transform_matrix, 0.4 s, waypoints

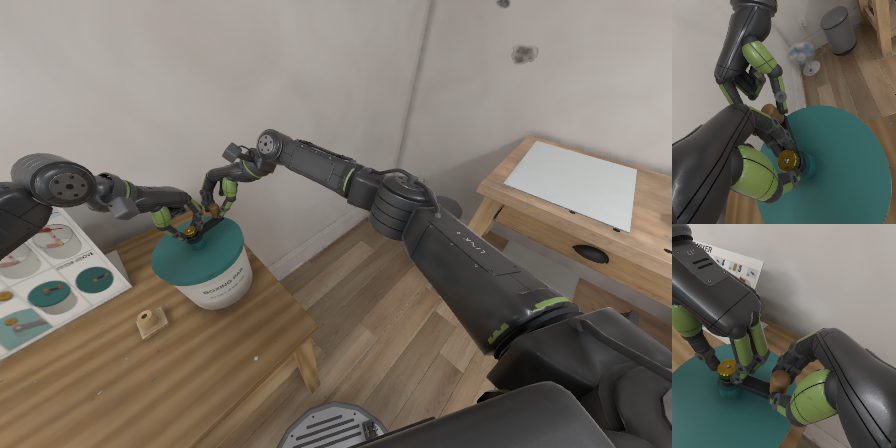R 591 157 233, -30 45 -84, 68 72 14, 15, tips 15 32 124, 24 62 125, 6 61 124, -10 43 56, -22 41 51. L 537 214 229, 0 0 -100, -74 68 0, 20, tips 16 -30 124, 24 -65 125, 6 -66 125, -10 -40 62, -21 -39 56. Base. Camera 103 -18 621, 68 -18 -72, -25 -97 0
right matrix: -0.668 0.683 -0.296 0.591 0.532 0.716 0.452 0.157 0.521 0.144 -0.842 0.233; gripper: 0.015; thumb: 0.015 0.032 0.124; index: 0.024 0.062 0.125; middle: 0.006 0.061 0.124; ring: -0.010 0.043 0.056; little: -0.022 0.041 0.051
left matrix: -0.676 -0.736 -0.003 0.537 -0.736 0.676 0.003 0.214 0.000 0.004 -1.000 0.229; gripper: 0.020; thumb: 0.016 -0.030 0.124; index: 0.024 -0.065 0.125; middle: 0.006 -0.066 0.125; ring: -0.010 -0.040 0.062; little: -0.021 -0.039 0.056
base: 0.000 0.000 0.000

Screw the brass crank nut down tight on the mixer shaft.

right matrix: -0.668 0.682 -0.298 0.591 0.531 0.717 0.452 0.157 0.522 0.144 -0.841 0.233; gripper: 0.000; thumb: 0.018 0.061 0.111; index: 0.021 0.046 0.118; middle: 0.005 0.048 0.119; ring: -0.011 0.043 0.055; little: -0.021 0.041 0.052
left matrix: -0.999 -0.035 -0.004 0.539 -0.035 0.999 0.001 0.216 0.004 0.001 -1.000 0.229; gripper: 0.005; thumb: 0.015 -0.041 0.121; index: 0.023 -0.057 0.123; middle: 0.006 -0.060 0.123; ring: -0.009 -0.041 0.057; little: -0.021 -0.040 0.053
